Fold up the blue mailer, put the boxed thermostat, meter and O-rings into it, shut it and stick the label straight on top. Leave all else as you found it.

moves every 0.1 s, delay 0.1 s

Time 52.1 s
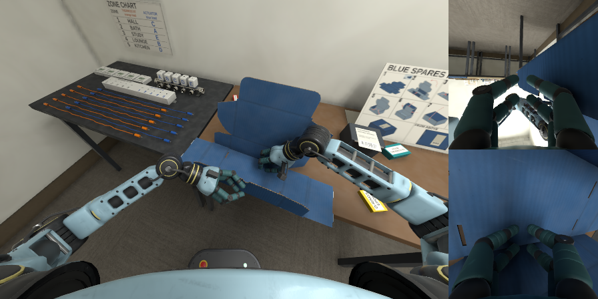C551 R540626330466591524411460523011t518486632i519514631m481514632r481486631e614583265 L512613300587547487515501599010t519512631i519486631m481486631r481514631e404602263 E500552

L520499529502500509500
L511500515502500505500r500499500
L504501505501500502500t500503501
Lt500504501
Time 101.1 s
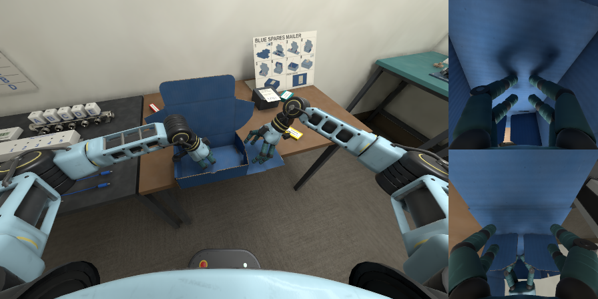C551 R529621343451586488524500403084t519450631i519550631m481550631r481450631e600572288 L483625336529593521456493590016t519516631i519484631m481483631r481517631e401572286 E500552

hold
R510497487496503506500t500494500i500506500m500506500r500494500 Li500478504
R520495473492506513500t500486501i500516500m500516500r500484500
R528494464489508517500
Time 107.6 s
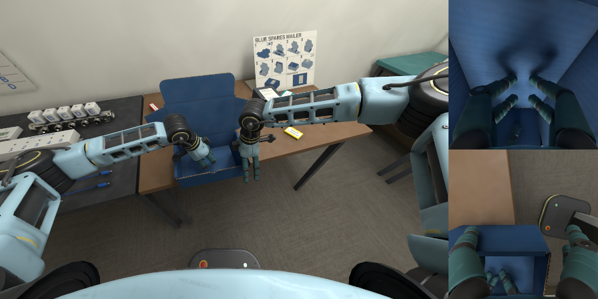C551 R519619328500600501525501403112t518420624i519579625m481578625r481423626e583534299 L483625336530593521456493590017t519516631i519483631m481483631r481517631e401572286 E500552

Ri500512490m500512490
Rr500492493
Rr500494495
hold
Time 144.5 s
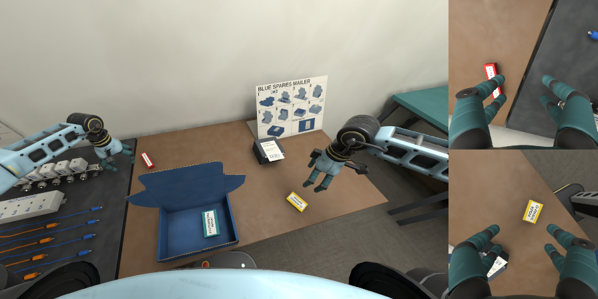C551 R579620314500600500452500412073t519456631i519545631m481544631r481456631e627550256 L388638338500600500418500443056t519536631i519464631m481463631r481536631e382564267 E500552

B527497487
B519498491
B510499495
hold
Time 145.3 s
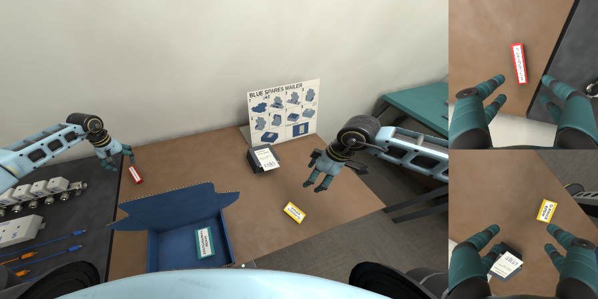C551 R579620314500600500452501412073t519456631i519545631m481544631r481456631e626550256 L388637339500600500418500443056t519536631i519464631m481463631r481536631e381564265 E500552

hold
hold
hold
hold
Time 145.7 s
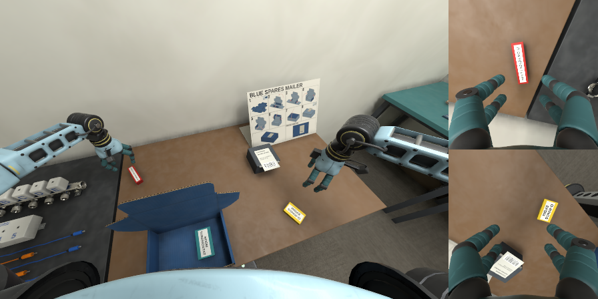C551 R579620314500600500452500412073t519456631i519545631m481544631r481456631e626550255 L388637339500600500418500443056t519536631i519464631m481463631r481536631e381564264 E500552

hold
hold
L499497499
L498495498
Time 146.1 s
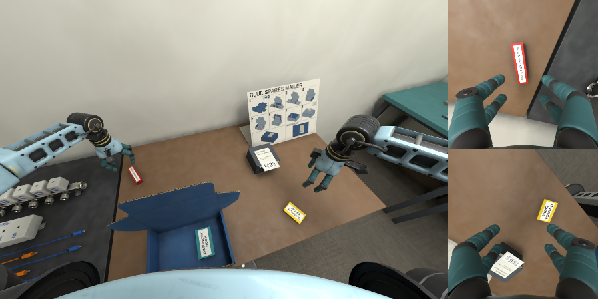C551 R579620314500600500452500412073t519456631i519545631m481544631r481456631e626550255 L388637339500600500418500443056t519536631i519464631m481463631r481536631e381564264 E500552

hold
hold
hold
hold
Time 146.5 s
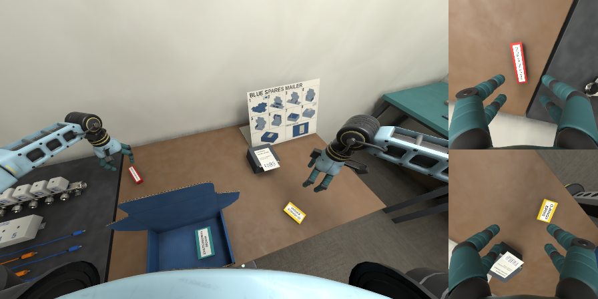C551 R579620314500600500452500412073t519456631i519545631m481544631r481456631e626550255 L388636338500600500418500443056t519536631i519464631m481463631r481536631e381564264 E500552

hold
hold
L500500499
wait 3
L507516496500495500500t500495500i500505500m500505500r500496500
L512533492500490500500
L515546491500488500500t500497499r500495499
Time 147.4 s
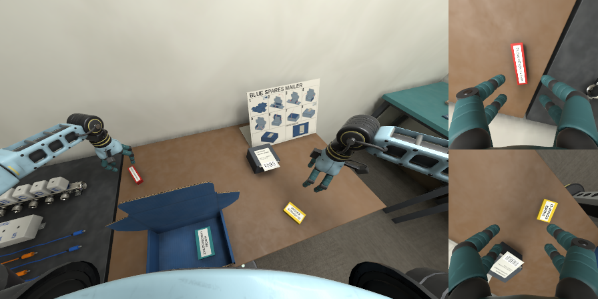C551 R579620314500600500452500412073t519456631i519545631m481544631r481456631e626550255 L389640338500600500420500440052t519534631i519465631m481465631r481535631e381564264 E500552

L513547492500489500500t500490498i500517496m500517496r500483496
L508541494t500500501i500501500m500501500r500499500
L504532496t500502501
L501520498
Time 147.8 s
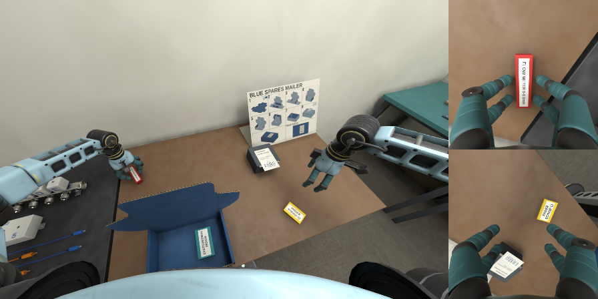C551 R579620314500600500452500412073t519456631i519545631m481544631r481456631e626550255 L393655336500600499427500431039t519529631i519474630m481473630r481526630e383570266 E500552

hold
hold
hold
hold
L500499499t500495500i500505500m500505500r500495500
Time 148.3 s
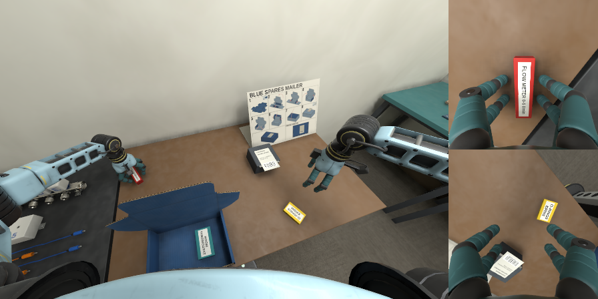C551 R579620314500600500452500412073t519456631i519545631m481544631r481456631e626550255 L393659336500600500427500431046t519531631i519469631m481469631r481531631e385572267 E500552

hold
Lt500495500i500506500m500506500r500495500
Lt500495500i500506500m500506500r500495500
Lt500495500i500506500m500506500r500495500
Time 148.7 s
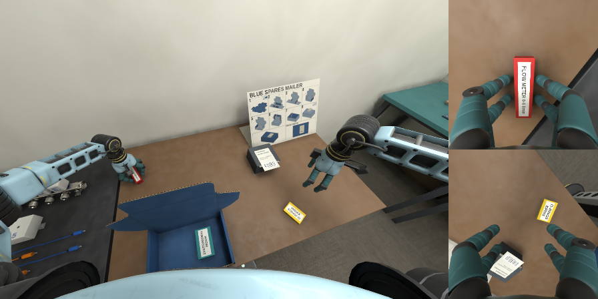C551 R579620314500600500452500412073t519456631i519545631m481544631r481456631e626550255 L393659336500600500427500431036t519526631i519474631m481474631r481526631e384572266 E500552

Lt500495500i500506500m500506500r500495500
Lt500495500i500506500m500506500r500495500
Lt500495500i500506500m500506500r500495500
Lt500498499i500504499m500504499r500497499
Lt500493498i500512496m500511496r500489497
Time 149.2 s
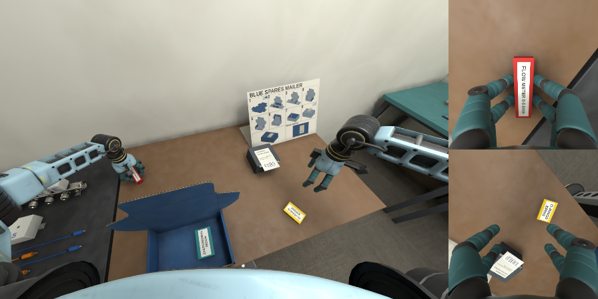C551 R579620314500600500452500412073t519456631i519545631m481544631r481456631e626550255 L393659336500600500427500431025t519521631i519480632m481480632r481522631e384572266 E500552

Lt500488495i500519492m500518492r500482493
Lt500487495i500521491m500520491r500480492
Li500520492m500519492r500480492
hold
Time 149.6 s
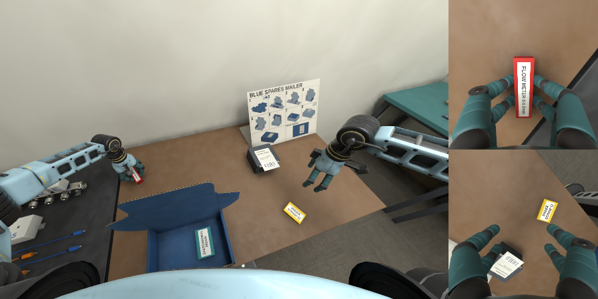C551 R579620314500600500452500412073t519456631i519545631m481544631r481456631e626550255 L393659336500600500427500431022t519520631i519481631m481482631r481520631e385572266 E500552

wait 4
L500495499
L500487499
L500473499
L500457499
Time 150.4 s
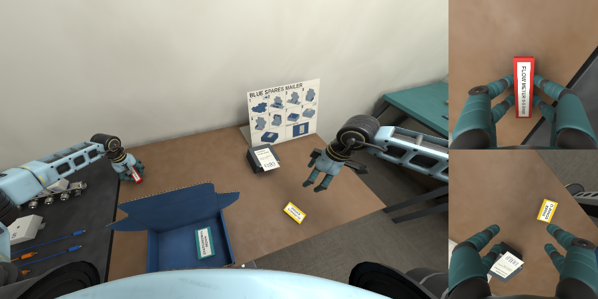C551 R579620314500600500452500412073t519456631i519545631m481544631r481456631e626550255 L393658336500600500427500431022t519520631i519481631m481482631r481520631e384571266 E500552

L500457499
L500471499
hold
hold
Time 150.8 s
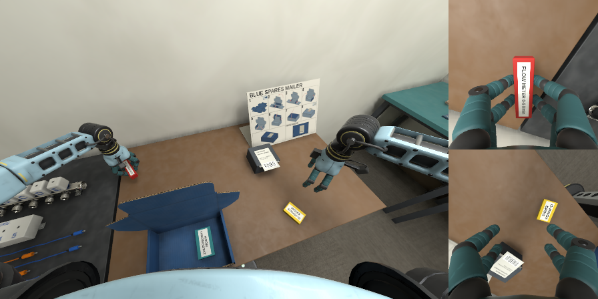C551 R579620314500600500452500412073t519456631i519545631m481544631r481456631e626550255 L393645336500600500427500431022t519520631i519481631m481482631r481520631e381567263 E500552

hold
hold
B497500501
B490501505
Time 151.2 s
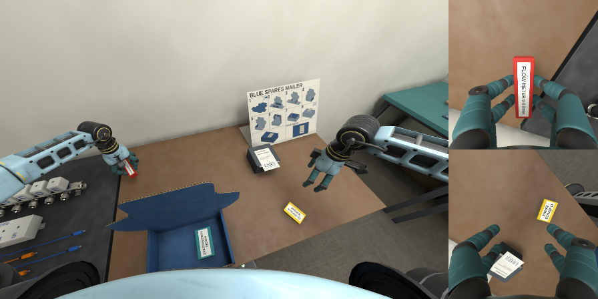C551 R579620314500600500452500412073t519456631i519545631m481544631r481456631e626550255 L393644336500600500427500431022t519520631i519481631m481482631r481520631e381566263 E500552

B479501510
B467501516
B457502520
B449502524
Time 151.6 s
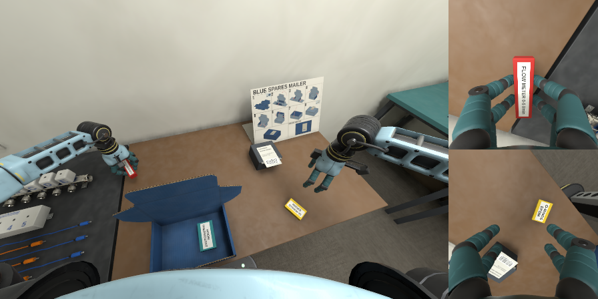C552 R579620313500600500452500413073t519456631i519545631m481544631r481456631e626550252 L393644334500600499427500431022t519520631i519481631m481482631r481520631e381566260 E500552

B442502527
B438502530
L501499500 B436502531
B435502531
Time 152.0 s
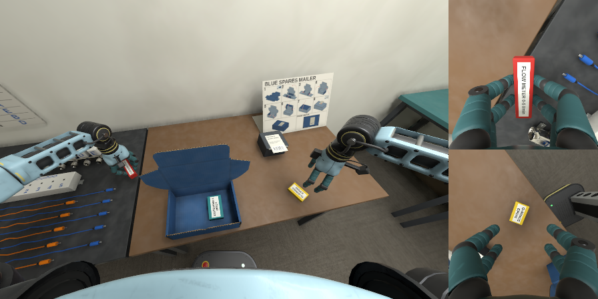C551 R579620314500600500452500412073t519456631i519545631m481544631r481456631e626550255 L393644335500600500427500431022t519520631i519481631m481482631r481520631e381566263 E500552

B436502530
B440501528
B446501526
B454502522
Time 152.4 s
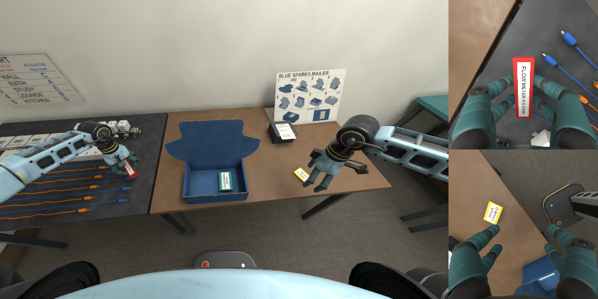C551 R579620315500600500452501412073t519456631i519545631m481544631r481456631e626550256 L393644336500600500427500431022t519520631i519481631m481482631r481520631e382567264 E500552

B463502518
B473501513
B484501508
hold
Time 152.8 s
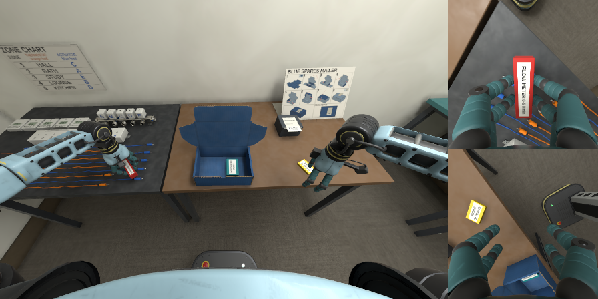C551 R579620315500600500452501412073t519456631i519545631m481544631r481456631e626550257 L393644337500600500427500431022t519520631i519481631m481482631r481520631e382567265 E500552

hold
L523497505500505500500 B500500500
L546493506500510500500
L563490505500514500500
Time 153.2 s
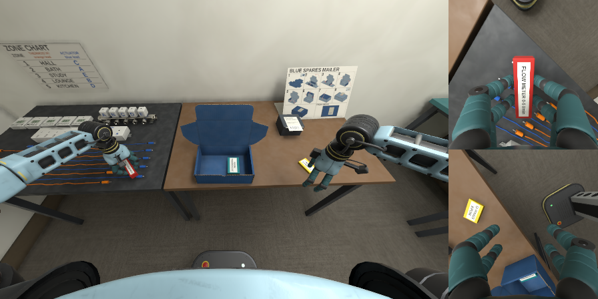C551 R579620315500600500452500412073t519456631i519545631m481544631r481456631e626550255 L393644336500600500427500432022t519520631i519481631m481482631r481520631e382567264 E500552

L567489505500515500500
L568490508500515500500
L567491509500515500500
L567491509500515500500
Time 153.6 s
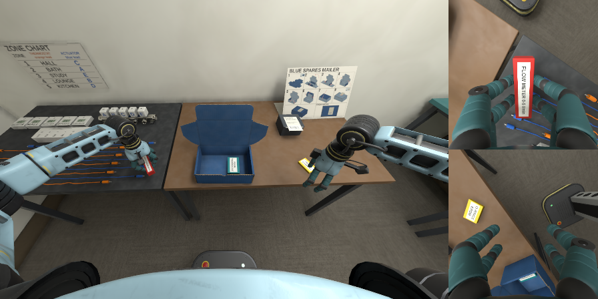C551 R579620314500600500452500412073t519456631i519545631m481544631r481456631e626550256 L417641340500600500416500446022t519520631i519481631m481482631r481520631e386569272 E500552

L567491508500515499500
L568490507500515499500e533503531
L567490507500516500500
L567490508501515500500
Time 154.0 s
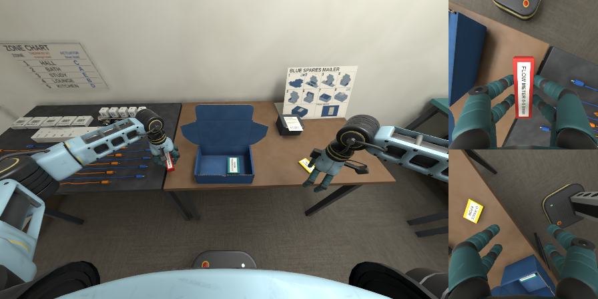C551 R579620314500600500452500412073t519456631i519545631m481544631r481456631e626550255 L441638343500600499407500463022t519520631i519481631m481482631r481520631e396571282 E500552

L567491508501515500500
L567491507500515499500
L567490507500515499500
L567490507500515499500
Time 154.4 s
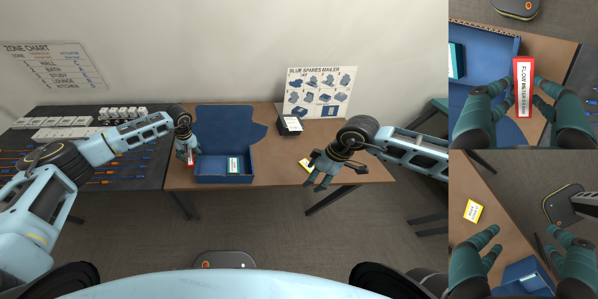C551 R579620314500600500452500412073t519456631i519545631m481544631r481456631e626550255 L461635346499600499402499478022t519520631i519481631m481482631r481520631e411572292 E500552

L563491507501514499500
L544493505501510500500
hold
hold
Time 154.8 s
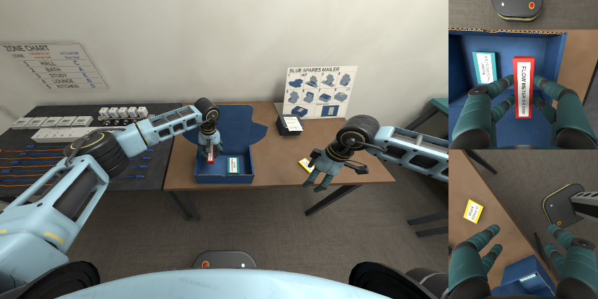C551 R579620314500600500452500412073t519456631i519545631m481544631r481456631e625550255 L486632350499600499400499497022t519520631i519481631m481482631r481520631e429571299 E500552

hold
L498499499501500499500
hold
hold
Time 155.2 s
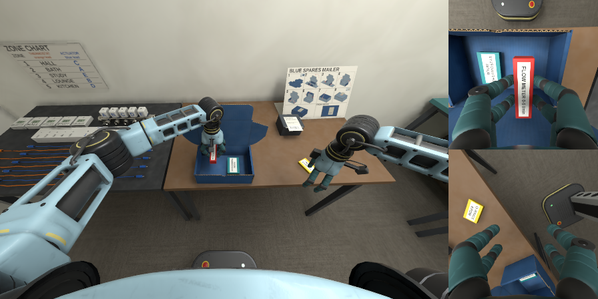C551 R579620314500600500452500412073t519456631i519545631m481544631r481456631e626550255 L487632350499600500400499498022t519520631i519481631m481482631r481520631e430571299 E500552

L500517498
L499535498
L499546498
L499545499
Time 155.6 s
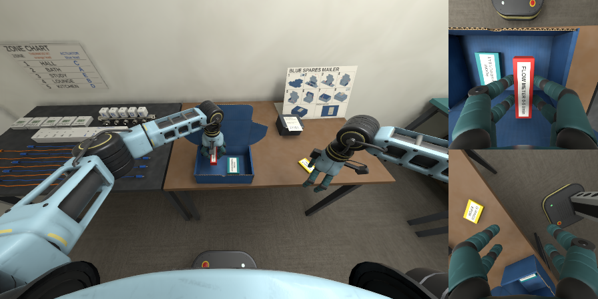C551 R579620314500600500452500412073t519456631i519545631m481544631r481456631e625550255 L487637350500600500400500498022t519520631i519481631m481482631r481520631e431573299 E500552

L499541499
L499536498
L499530498
L499524498
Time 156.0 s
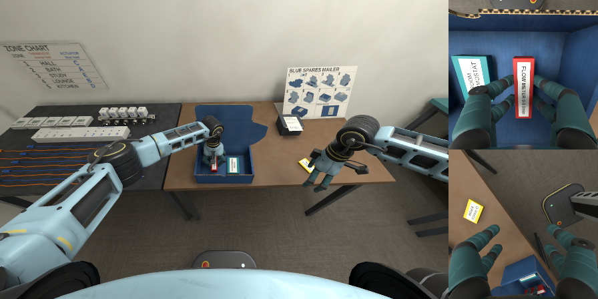C551 R579620314500600500452500412073t519456631i519545631m481544631r481456631e625550255 L488651350500600499400500498022t519520631i519481631m481482631r481520631e435579297 E500552

L498515499
hold
hold
hold
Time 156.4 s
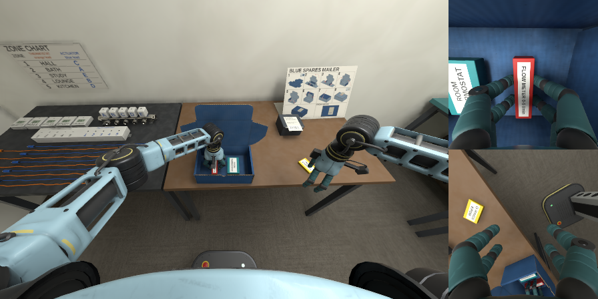C551 R579620314500600500452500412073t519456631i519545631m481544631r481456631e625550255 L487659350500600500400500498022t519520631i519481631m481482631r481520631e437582296 E500552

L499500499500501500500
hold
R505503509500504500500t500497500i500502500m500503500r500497500 Lt500494499i500510497m500509497r500490497
R517511527500512500500 Lt500501500i500501500m500499500r500499500
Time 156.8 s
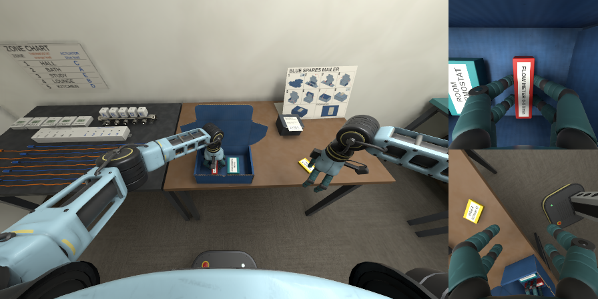C551 R579620314500600500451500413073t519455631i519545631m481544631r481456631e625550255 L487659350500600500400500499022t519520631i519481631m481482631r481520631e437582296 E500552

R527518542500519500500t500498500i500502500 Lt500502500i500498500m500498500r500502500
R532521551500523500500r500499500 Lt500504500i500496500m500496500r500504500
R534522553501524500500 Lt500510500i500489500m500489500r500510500
R534522553501524499500
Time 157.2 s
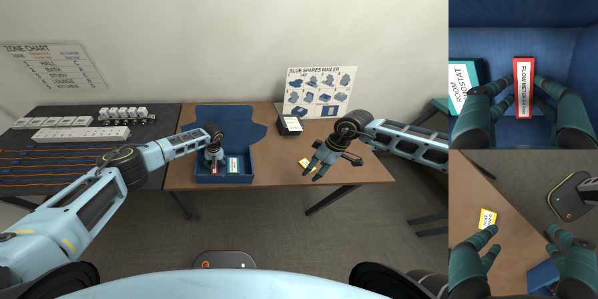C551 R588627329500600499433499425077t519453631i519546631m481547631r481453631e623550262 L487659350500600500400500499030t519524631i519478632m481478631r481524631e437582296 E500552

R534522552502524499500 L499493498t500505500i500491500m500493500r500506500
R533521553502523499500 L499483498i500495499r500502500
R527517543502519499500 L499468499i500499499
R516510526502512499500 L499454499
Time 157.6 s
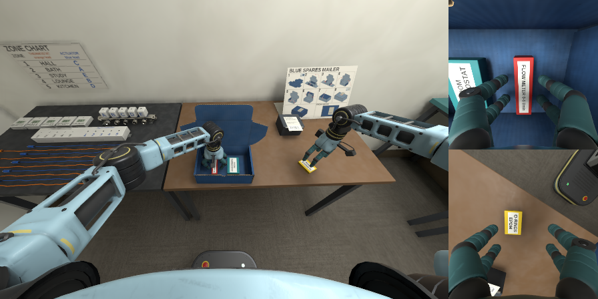C551 R599634346499600499417499445077t519453631i519546631m481547631r481453631e615552276 L487657349500600500400500499046t519531631i519469631m481470631r481531631e436581296 E500552

L499445499i500501500
L499440499
L499450498
L499470499
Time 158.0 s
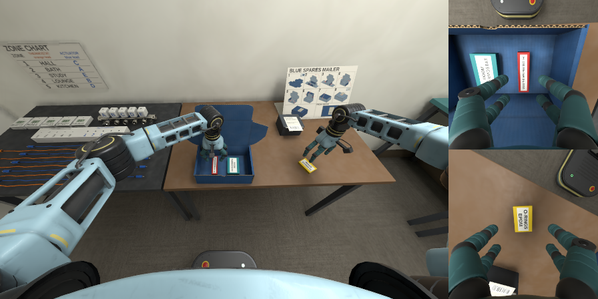C551 R603636352500600500411500454077t519453631i519546631m481547631r481453631e611554281 L488637350500600501400500499045t519530631i519469631m481469631r481531631e431574298 E500552

L499488499
hold
hold
hold
